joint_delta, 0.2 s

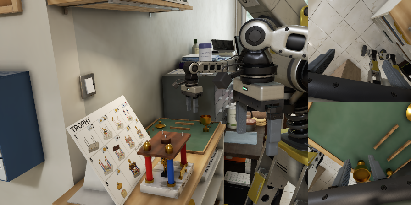R joints 117 116 -118 129 79 -94 -5, 235 -439 140, 0 0 -100, 35 -94 0, 41. L joints 138 77 -118 117 -72 102 -140, 342 344 305, 0 0 -100, 0 -100 0, 110. Torso joints 436. Base. Camera 629 843 535, -15 -96 -25, -98 17 -6

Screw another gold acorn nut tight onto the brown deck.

R473571530449478504259500 L500500500500499500500500 B500500500
